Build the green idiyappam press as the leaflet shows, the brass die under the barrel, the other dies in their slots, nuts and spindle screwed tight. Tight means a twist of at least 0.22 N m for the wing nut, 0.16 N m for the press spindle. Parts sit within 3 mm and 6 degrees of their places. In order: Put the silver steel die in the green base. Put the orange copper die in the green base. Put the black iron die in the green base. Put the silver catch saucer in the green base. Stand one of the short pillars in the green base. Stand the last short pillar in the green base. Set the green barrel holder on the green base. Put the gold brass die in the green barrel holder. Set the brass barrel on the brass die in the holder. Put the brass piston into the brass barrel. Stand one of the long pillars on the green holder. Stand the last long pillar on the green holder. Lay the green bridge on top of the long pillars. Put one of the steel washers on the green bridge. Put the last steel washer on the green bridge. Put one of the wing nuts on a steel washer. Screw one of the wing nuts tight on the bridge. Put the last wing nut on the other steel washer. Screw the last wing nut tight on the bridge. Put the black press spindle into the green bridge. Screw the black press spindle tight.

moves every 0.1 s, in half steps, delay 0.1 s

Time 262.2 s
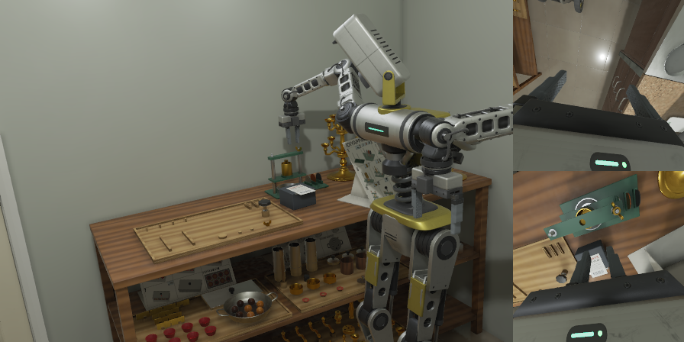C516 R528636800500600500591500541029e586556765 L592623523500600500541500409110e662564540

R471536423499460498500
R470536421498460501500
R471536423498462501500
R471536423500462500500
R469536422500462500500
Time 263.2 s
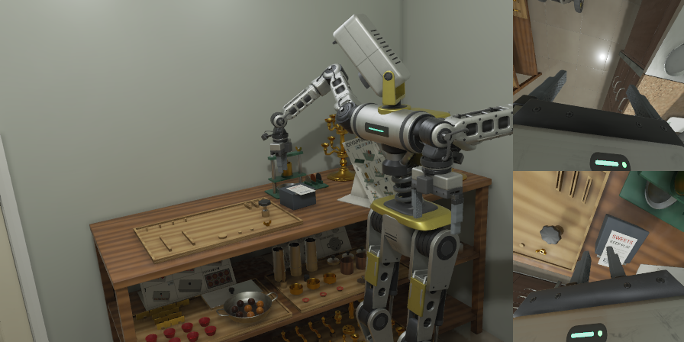C516 R513655758501600500542499591029e571562768 L592623523500600500541500409110e662564540

R470534423500460500500
R471536423499462498500
R471536423500462500500
R471536423498462501500
R471536423500462500500
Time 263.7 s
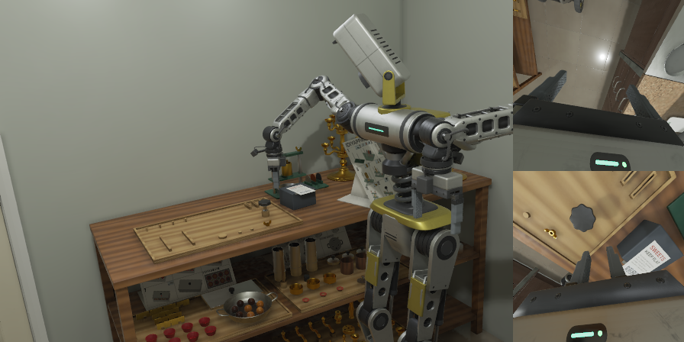C516 R505665738501600501506499600029e556574769 L592623523500600500541500409110e662564540

R469536422500462500500
R469536422500462500500
R470534423498462501500
R472534424498462501500
R479536441500470500500
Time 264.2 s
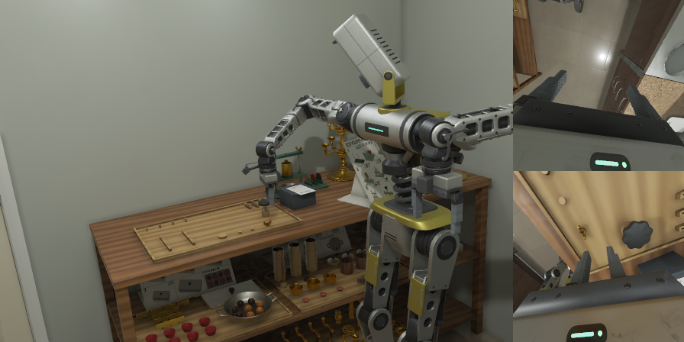C516 R497674717501600500471500596029e541593764 L592623523500600500541500409110e662564540

R488538463500482500500
R494526485500492500500
hold
hold
hold
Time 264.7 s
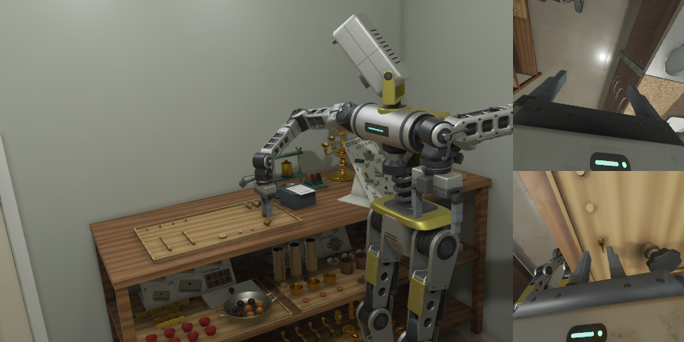C516 R494680710501600501460500591029e537600761 L592623523500600500541500409110e662564540

R497518506
R494538510
R495542507
R499536503
R500530500
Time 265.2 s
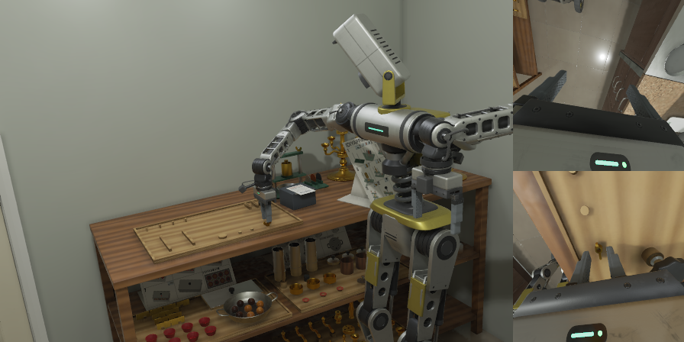C516 R493688712501600501460500592029e536603760 L592623523500600500541500409110e662564540

R500524500
R500516500
hold
hold
R500498500500502500477
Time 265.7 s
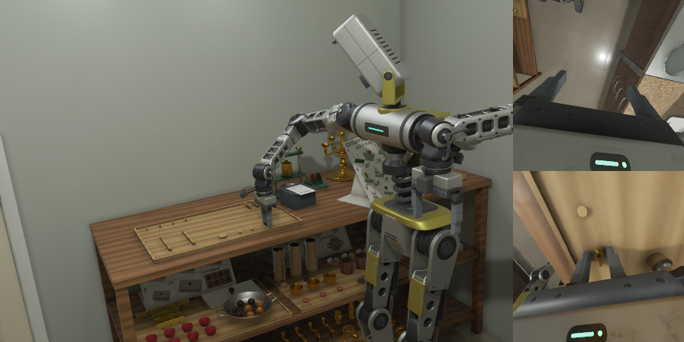C516 R493692712501600501460500592029e536605759 L592623523500600500541500409110e662564540

hold
hold
hold
R500496500
R500474500
R500452500
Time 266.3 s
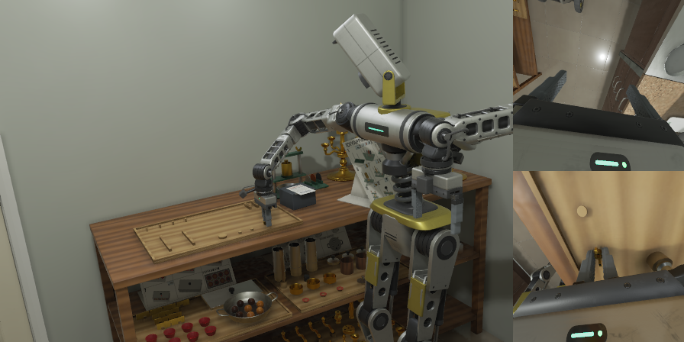C516 R493691712501600501461500592014e536603760 L592623523500600500541500409110e662564540

R500446500
R500456500
R500474500
hold
hold
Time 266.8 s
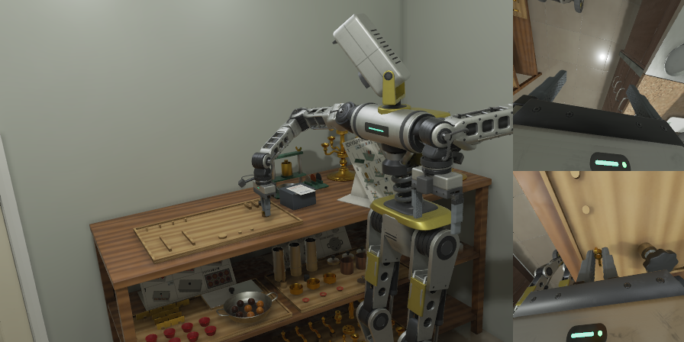C516 R493680712501600501461500592014e537599761 L592623523500600500541500409110e662564540

hold
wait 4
R505482522500508500500
R510462546500520500500
R512444568500528500500
R515438578500532500500
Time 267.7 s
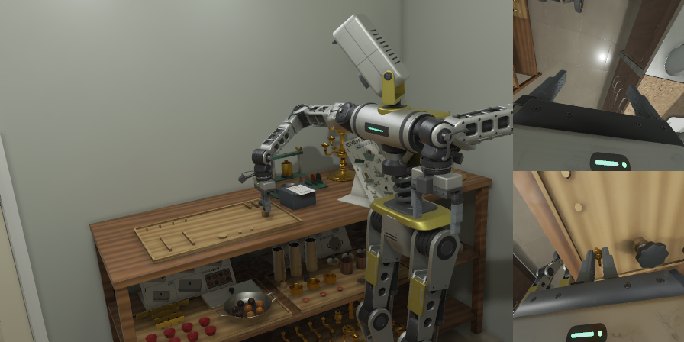C516 R495675718501600501469500595014e543590765 L592623523500600500541500409110e662564540

R516436584500534500500
R517440586500534500500e563430517
R517444590500534500500e562440511
R518450592500536500500e559444506
R518456596500536500500e555452501
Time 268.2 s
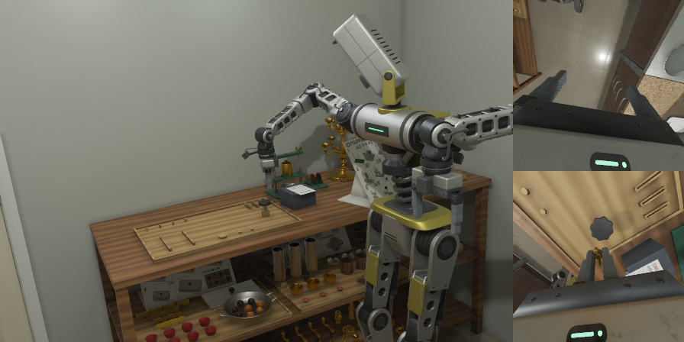C516 R499659741501600500500500600014e559572769 L592623523500600500541500409110e662564540

R518460596500536500500e549462499
R519462598500536500500e544470498
R520464600502536499500e537474497
R520466600502534499500e530484498
R520466600500534500500
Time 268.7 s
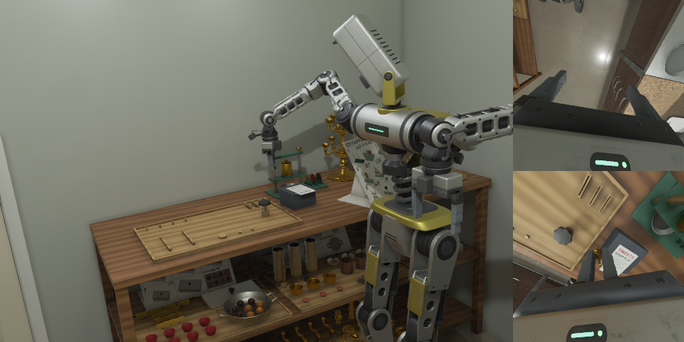C516 R504649767501600500534500594014e571564769 L592623523500600500541500409110e662564540

R517466599500536500500
R520464600502536499500
R519466598502534499500
R518472592500532500500
R512494566500524500500
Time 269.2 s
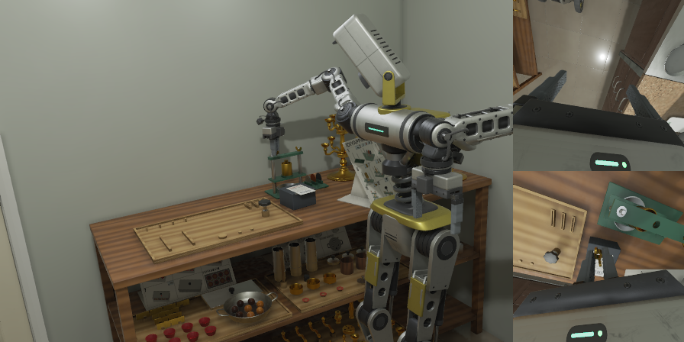C516 R510639793501600499562500579014e573563769 L592623523500600500541500409110e662564540

R507516535502514499500
R502518512
hold
hold
hold
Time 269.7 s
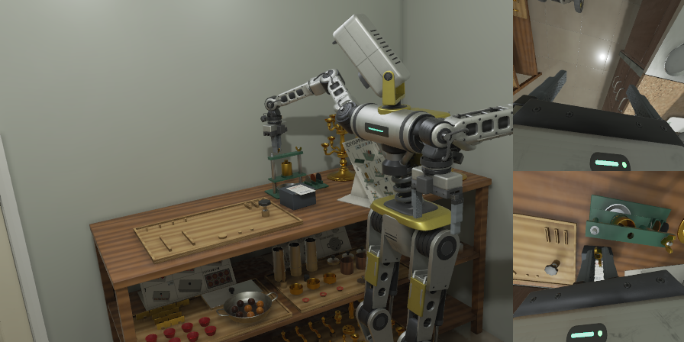C516 R511641800501600500569499573014e572565769 L592623523500600500541500409110e662564540

R483500515
R468498530
R468502530498500501500
R478506523501500502500
R489508513
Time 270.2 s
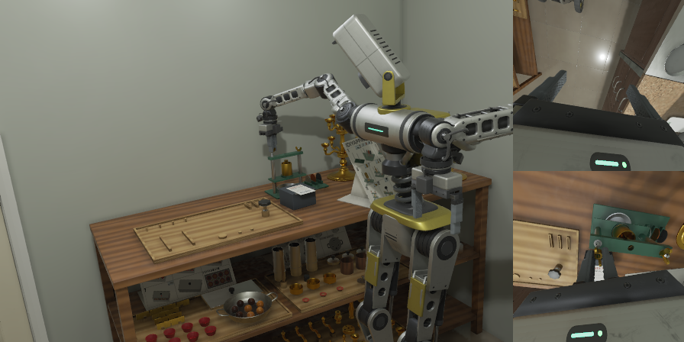C516 R505642806501600499569500573014e565569770 L592623523500600500541500409110e662564540

R496508505
R498510501
R500510500
R500510500
R500510500
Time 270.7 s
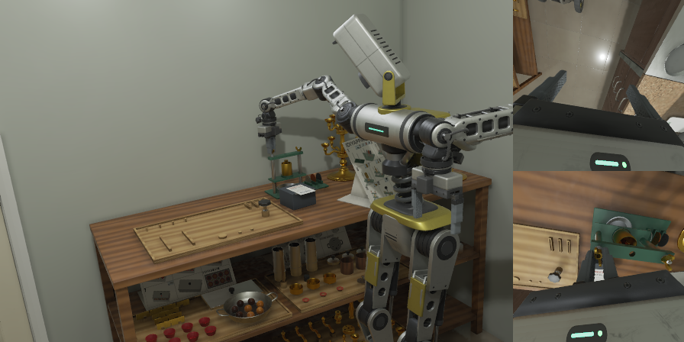C516 R505644807500600500569500573014e564570770 L592623523500600500541500409110e662564540

R500512500
R500510500
hold
hold
R498500501500542500505
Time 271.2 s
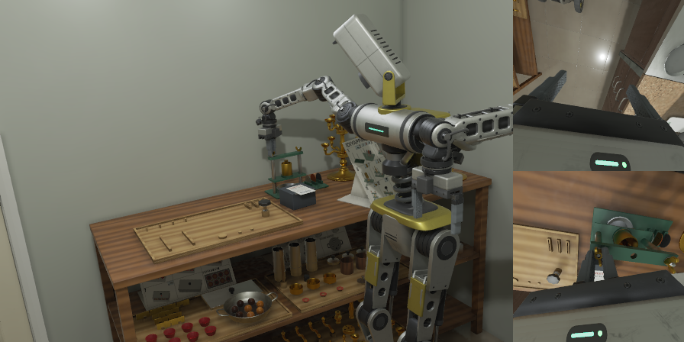C516 R505646807500600500569500573014e563571770 L592623523500600500541500409110e662564540

R498500501500584500500e502500499
R500502500500602500500
R500502500500602500500
R499502498500602500500
R499502498500604500500
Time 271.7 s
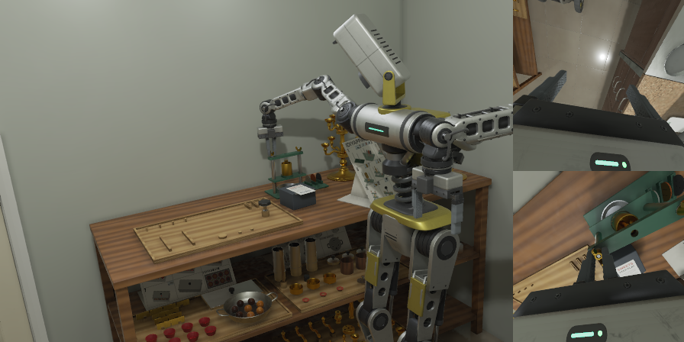C516 R505646807500600500600500495014e562569769 L592623523500600500541500409110e662564540

R499502498500604500500
R499502498498604501500
R497502499498602501500
R497502499500602500500
R497502499500604500500e493492495
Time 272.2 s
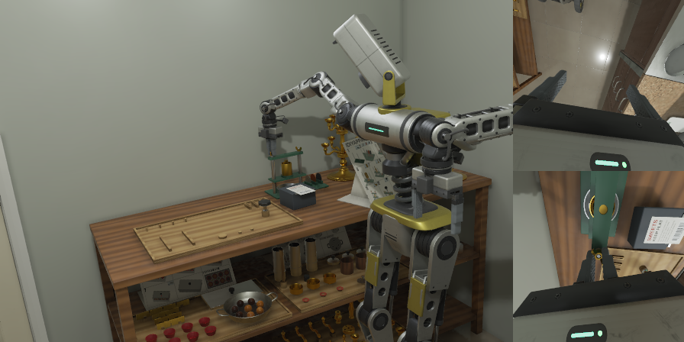C516 R505646807500600500554500416014e560565767 L592623523500600500541500409110e662564540

R497502499500590500529
R497502499500516500500
R498502501500434500500
R501500502500394500500
R501500502500386500500
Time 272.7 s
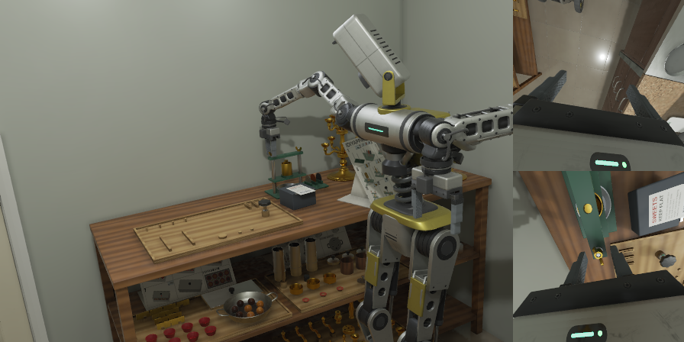C516 R504646807500600500560500420043e560566768 L592623523500600500541500409110e662564540

R500500500500386500500
R500500500500386500500e514516509
R502500499500386500500
R500500500500386500500
R500500500500386500500
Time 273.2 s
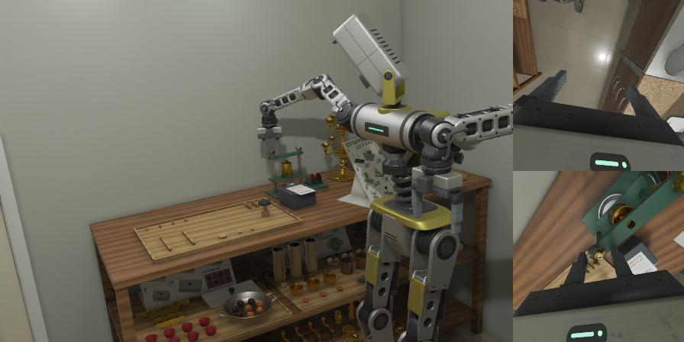C516 R505646807500600500599500512043e563569769 L592623523500600500541500409110e662564540

R500500500500386500500
R501500502500386500500
R500500500500386500500e507516505
R500500500500386500500
R500500500500402500467
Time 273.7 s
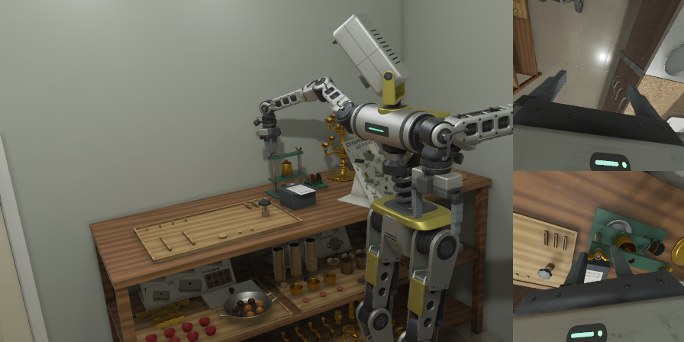C516 R505646807500600500539500592043e564573771 L592623523500600500541500409110e662564540

R500500500500480500500
R500500500500564500500
R500500500500606500500
R500500500500614500500e496492497
R500500500500614500500
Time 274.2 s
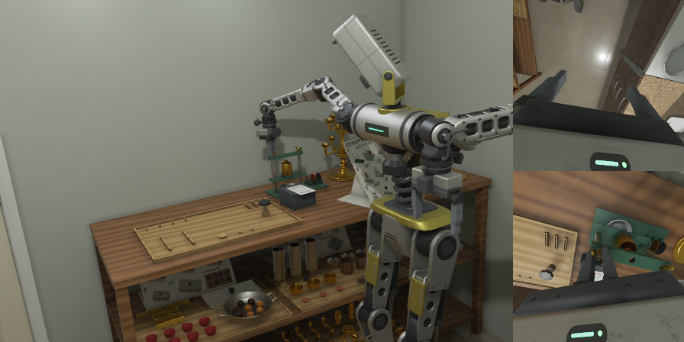C516 R505646807500600500575500566014e564571770 L592623523500600500541500409110e662564540

R500500500500614500500
R500500500500614500500
R500500500500614500500
R500500500500614500500e496494497
R500500500500614500500
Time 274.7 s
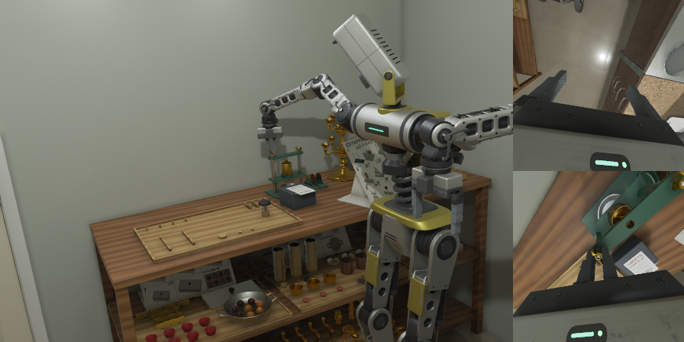C516 R505646807500600500595500468014e562568769 L592623523500600500541500409110e662564540

R498500501501614502500
R498500501501614502500
R498500501500614500500
R498500501500600500529
R498500501500522500500
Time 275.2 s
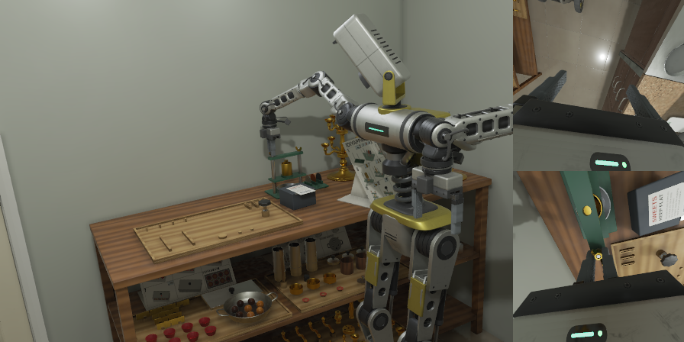C516 R505646807500600500523500403014e559565767 L592623523500600500541500409110e662564540

R498500501500436500500
R500502500500394500500e514516509
R502500499500386500500
R499500498500386500500
R500500500500386500500
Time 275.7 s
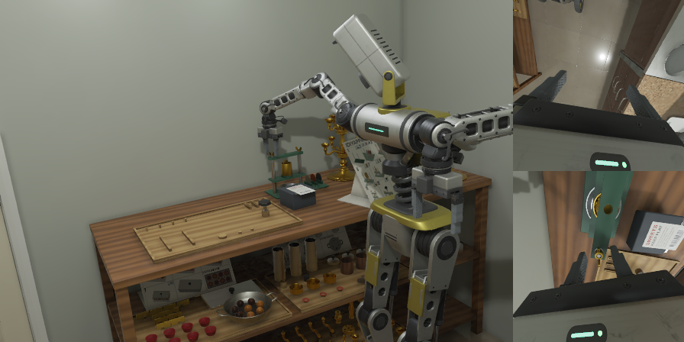C516 R505646807500600500587500451043e561568769 L592623523500600500541500409110e662564540

R501500502500386500500
R501500502500386500500
R500500500500386500500e510516506
R499500498500386500500
R499500498500386500500
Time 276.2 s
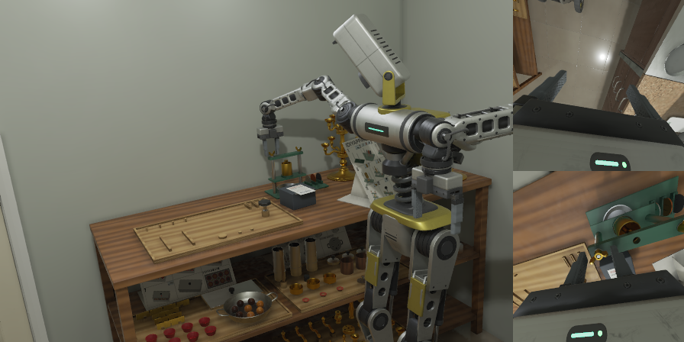C516 R505646807500600500586500551043e563571770 L592623523500600500541500409110e662564540

R502502499500386500500
R500500500500388500500
R500500500500394500500
R500500500500432500500
R500500500
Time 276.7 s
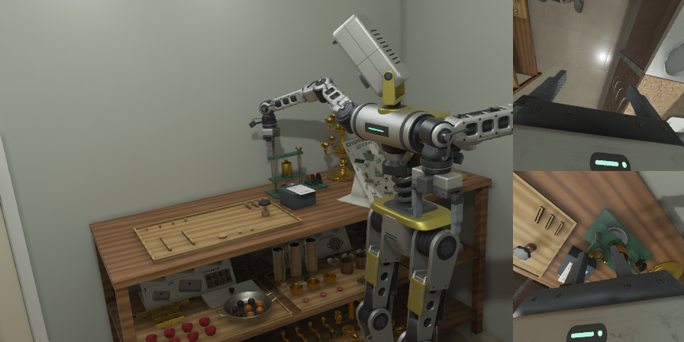C516 R505646807500600500512500599043e564573771 L592623523500600500541500409110e662564540

hold
R500500500500500500500
R500500500
hold
R500500500500508500467
R500500500500548500500e503502501
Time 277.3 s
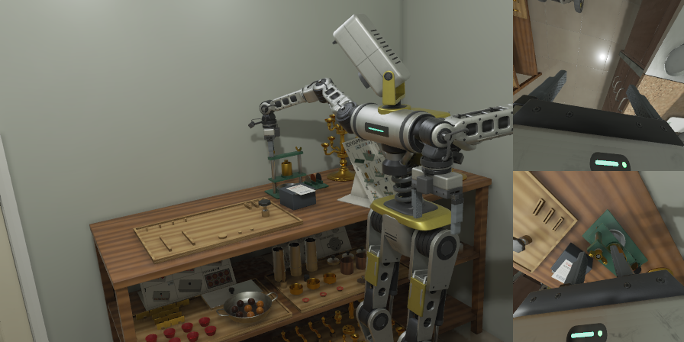C516 R505646807500600500512500599041e564573771 L592623523500600500541500409110e662564540

R500500500500588500500
R500500500500610500500
R500500500500614500500
R500500500500614500496
R500500500500614500505
